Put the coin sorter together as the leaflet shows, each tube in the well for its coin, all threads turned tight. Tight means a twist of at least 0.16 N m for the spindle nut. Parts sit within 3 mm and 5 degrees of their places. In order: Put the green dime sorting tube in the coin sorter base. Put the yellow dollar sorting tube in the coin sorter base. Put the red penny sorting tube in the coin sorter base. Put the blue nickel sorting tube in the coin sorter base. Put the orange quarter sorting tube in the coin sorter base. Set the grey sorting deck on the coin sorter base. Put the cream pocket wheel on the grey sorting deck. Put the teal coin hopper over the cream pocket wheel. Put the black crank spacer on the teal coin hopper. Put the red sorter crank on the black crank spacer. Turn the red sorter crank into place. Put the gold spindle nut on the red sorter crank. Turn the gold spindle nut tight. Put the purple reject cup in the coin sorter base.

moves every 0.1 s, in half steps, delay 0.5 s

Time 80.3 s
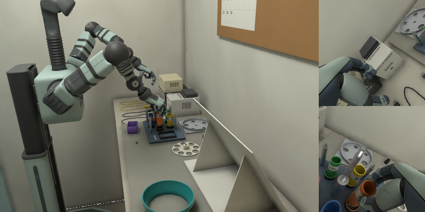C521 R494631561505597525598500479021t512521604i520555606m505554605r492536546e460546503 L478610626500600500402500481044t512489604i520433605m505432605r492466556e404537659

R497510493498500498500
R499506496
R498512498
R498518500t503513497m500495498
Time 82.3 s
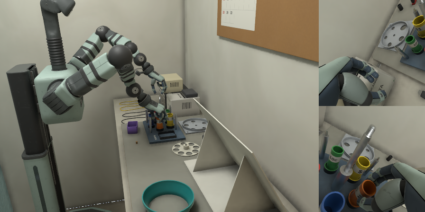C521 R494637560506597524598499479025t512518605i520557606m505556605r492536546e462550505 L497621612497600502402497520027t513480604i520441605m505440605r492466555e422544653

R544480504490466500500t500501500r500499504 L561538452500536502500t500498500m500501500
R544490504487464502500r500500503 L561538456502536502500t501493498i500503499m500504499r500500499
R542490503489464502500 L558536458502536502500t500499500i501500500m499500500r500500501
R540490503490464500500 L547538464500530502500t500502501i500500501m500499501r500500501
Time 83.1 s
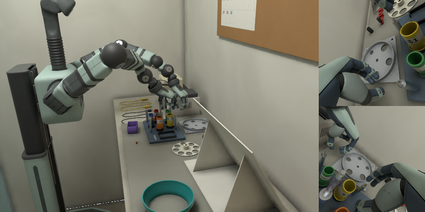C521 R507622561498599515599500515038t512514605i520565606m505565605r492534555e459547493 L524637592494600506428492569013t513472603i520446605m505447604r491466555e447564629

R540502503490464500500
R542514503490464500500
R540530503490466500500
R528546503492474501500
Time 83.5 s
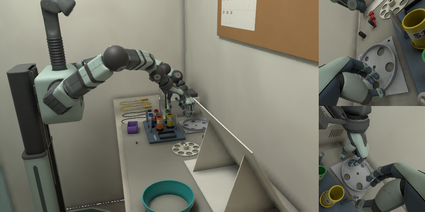C521 R517620562494600504590503544038t512514605i520565606m505565605r492534555e460549494 L529643588495600507435491576018t513476605i520445606m505445606r491466556e451572622

R514556502496486499500e522540514
R504560501
R500560498500500500500
R498558500 L498500500
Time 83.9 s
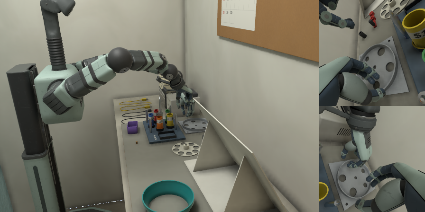C521 R525623562493600496577507563038t512514605i520565606m505565605r492534555e463553500 L529643588495600507435492575018t513476605i520445606m505445606r491466556e451572622

R498552500
R498532500
R498510500
hold
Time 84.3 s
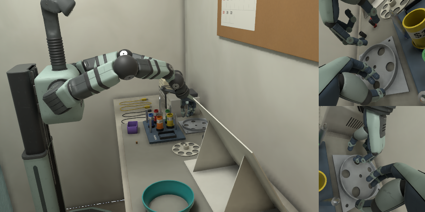C521 R528636562493600494573509568038t512514605i520565606m505565605r492534555e467560501 L529643588495600507435492575018t513476605i520445606m505445606r491466556e451572622

hold
hold
R498512502t500502500i499496500m500498500 L498512502t500499500i500501500m500501500
R497522504t500506500i499493500m500495500 L498524502
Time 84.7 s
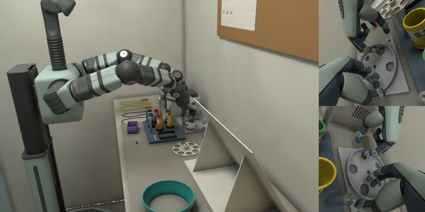C521 R528643562493600494573509568038t512514605i520565606m505565605r492534555e468564502 L529643589495600507435492575018t513476605i520445606m505445606r491466556e451572622

R499528504t500509500i500493500m500492500 L498530500
R499528504t500505500i500493500m500495500 L498530500
R498528502t500505500i500495500m500495500 L496530499
R498524500t500503499i500497499m500499499 L496526499
R498516500t501509498i500495498m500496499r500500499 L498514502
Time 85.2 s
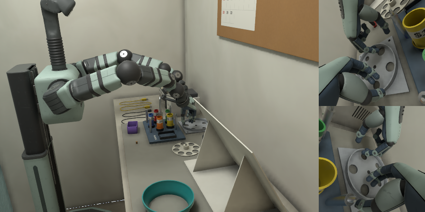C521 R527645563493600494573509568035t512515605i520563606m505564605r492534555e469565502 L529644589495600507435492575017t513476605i520446606m505445606r491466556e451573622

R496510497t500502500i500499500m500498500r500500501
Rt500503499i500498500m500498500r499500500
Rt500508498i499496499m500496499r500500498
Rt500499500i500500501m500499500r500499500 Lt500498500i500501500m500502500
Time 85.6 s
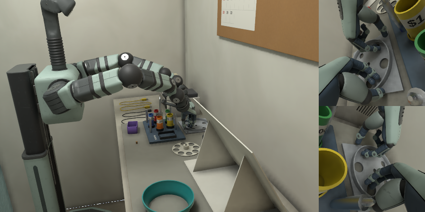C521 R528651563493600494573509568019t513523605i520554606m505556605r492534555e470568503 L529651588495600506435492575016t513475605i520447605m505446605r491466556e452577622

Rt500500501i500498501m500497501r500500501 Lt500495500i500504500m500505500
Rt500495501i501498501m500497501 Lt500495500m500505500
Ri501496501m500496501 Lt500495500i500505500m500505500
Ri500495500m500495500 L495510503t500495500i500505500m500505500
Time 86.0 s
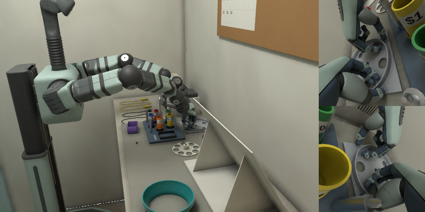C521 R528651564494600495573508568010t513529603i520551605m505553605r491534555e470569504 L529651588496600506435492575016t513475605i520447605m505446605r491466556e452577622

Ri500494500m500495500 Lt500495500i500505500m500505500
Rm500494499 Lt500497500i500505500m500505500
Rt500506499i499497499m500497499r500500499 Lt500498499i500503500m500501499
Rt502520493i497491495m500493495r500500498 Lt501485494i499505498m499506496r500500499
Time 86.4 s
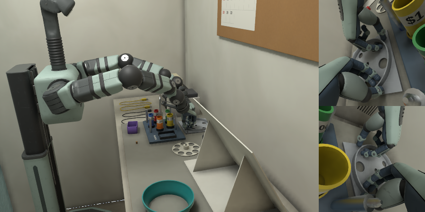C521 R528651563494600495573508568010t513526604i520548605m505549605r491534556e470569503 L529651588496600506435493575006t513470605i520451605m505452605r491466556e452577622

Rt503530487i496486492m499488492r500500497 Lt503473487i497510495m499512493r500500497
Rt504529485i496485491m499487491 Lt505466480i496514492m499516490
Ri496484492m498487492r500500498
R496502497r500500498 L497506504r500500498
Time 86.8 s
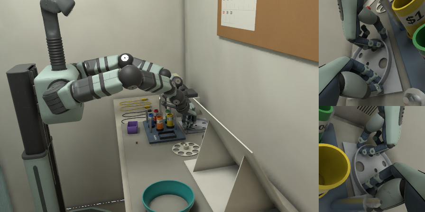C521 R528651564494600495573508568005t513526604i520543606m505544605r491534556e470569504 L529651588496600506435493575000t513469605i520456606m505455606r491466556e452577622

R496484497r500500498 L496488501t505468481r500500498
R496466497r500500498 L496466501r500500498
R496450497 L496450501
R496448499m498487492r500501498 L496448501r500500498
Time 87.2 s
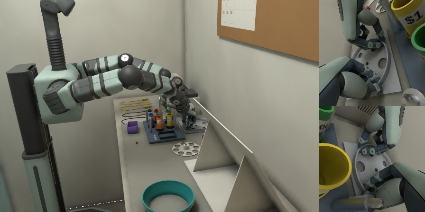C521 R528651564494600495573508568000t513531603i520541604m505542603r491534553e470569504 L529651588495600506435492575000t513466604i520457604m504456605r491466553e452577622

R498448500 L497450504
R498450500e492480497 L498452502
R498450498r500501498 L498450502t504469482r500499498
R496450497 L498450502
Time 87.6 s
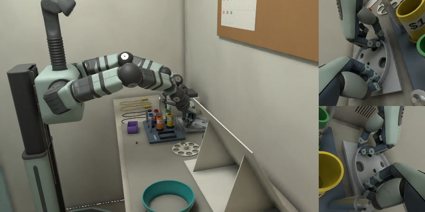C521 R527644563493600494573509568000t514532603i520542605m506542604r491534550e469565503 L529644588495600506435492575000t513465604i521457604m504456605r491466551e451573622

R496450497 L496450501
R496450499500498500500 L493448503
R492446499500496500500 L489446502500496500500m499517490r500499499
R488444498498492500500 L482446501500492500500
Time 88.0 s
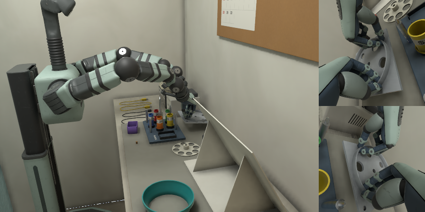C521 R528634563493600494573509568000t514532603i520542605m505542604r491535548e467560502 L529634589495600506435492575000t513465604i521457604m504455605r491466549e449567622

R482444497498486500500 L470444499502486500500e476456518
R474444497500482500500 L460444499502482500500
R468446496500476500500 L445446498500476500500
R462450495500470500500 L436448497500470500500
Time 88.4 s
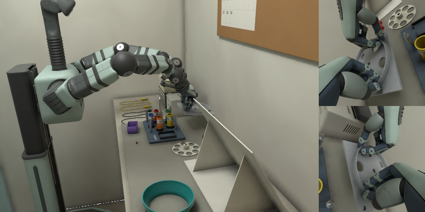C521 R527623563493600495572509569000t514532603i520542605m505542604r491536547e464554502 L528623589494600506434492575000t513465604i521456604m505455605r491465547e447560622

R458456497498466498500 L428454495500466500500
R458460498498464498500 L426462495500464500500
R458464498500462500500 L426466495500464500500
R459466501500462502500 L428466493502464500500
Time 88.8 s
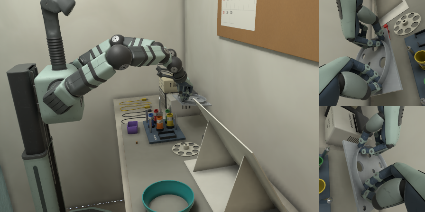C521 R522611563494600493562509578000t514532603i520542605m505543604r491536547e460547499 L520611588493600505424491565000t513465604i521456604m506455606r491464547e440549628

R459466501500464500500 L428466491502462500500
R459464503500464500500 L430466492500462500500
R461466503498466500500e491490503 L434468492500464502500
R469470505498470500500 L442472494500470502500
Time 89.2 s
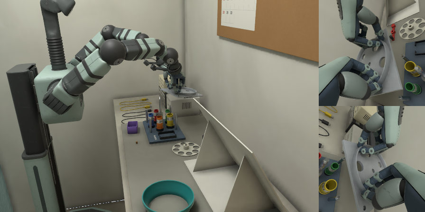C521 R514602563497600492540508591000t514532603i520542605m505543604r491536547e456543496 L505602586493600503410492543000t513465604i521456605m506455606r491464547e429538634

R481484503500480500500 L464484498502482502500i495515492m497518488
hold
hold
Rt502526487i495483491
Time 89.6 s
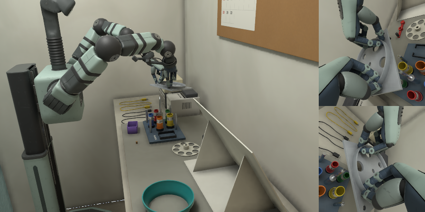C521 R505594564499600491514509599000t514532603i520542605m505543604r491536547e453539495 L491595584492600501402492518000t513465604i521456605m506455606r491464547e420530633

B500499501
L496502501 B499491510
B498478525
Ri495482490m498485490 B497463541
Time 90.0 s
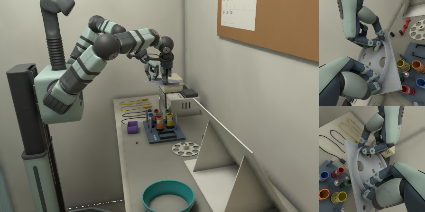C521 R503592564499600492505509599000t514533603i520542605m505543605r491536547e453539495 L487592583492600501401492510000t513465604i519456605m506455606r491464547e417527632

B496454551
B496452554
Lt504471483i497515493m497518487 B496457549
B497467538
